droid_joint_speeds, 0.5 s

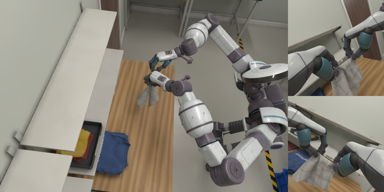R joints 150 46 -88 113 62 -65 71, 785 -50 1192, 38 21 -90, 90 13 41, 0, tips 22 55 151, 30 72 154, 6 68 152. L joints 146 49 -86 108 77 -51 46, 797 55 1191, 29 -32 -90, -83 39 -40, 0, tips 22 -52 151, 31 -71 154, 6 -72 153. Torso joints 293. Base. Camera 827 881 2194, 1 -59 -81, -99 -10 7

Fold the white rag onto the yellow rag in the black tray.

[0.01, 0.01, 0.08, -0.10, 0.13, 0.14, -0.26, 1.00, 0.000, 0.000, 0.000, 0.000, 0.000, 0.000, 0.000, 0.000, 0.000, 0.09, -0.02, 0.03, 0.02, -0.11, -0.11, 0.19, 1.00, 0.000, 0.000, 0.000, 0.000, 0.000, 0.000, 0.000, 0.000, 0.000, 0.001, 0.000, 0.000, 0.000]
